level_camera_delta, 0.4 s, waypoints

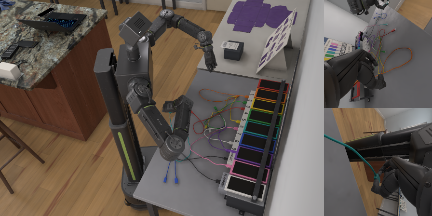R -99 1290 1236, 6 83 56, -99 0 11, 6, tips 14 26 90, 15 50 92, 6 38 53, -9 36 47, -19 35 43. L 167 1229 1500, 34 94 -6, 17 0 99, 15, tips 14 -20 91, 14 -59 92, 6 -37 62, -8 -34 56, -17 -33 50. Base. Camera 1370, -8 71 70, 99 11 0

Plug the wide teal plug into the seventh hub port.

R539526476500503500494t501512494i503487492m500500500r500500500l500500500 L499500500500500500499t500500500i500500500m500500500r500500499l500500499 B500500500
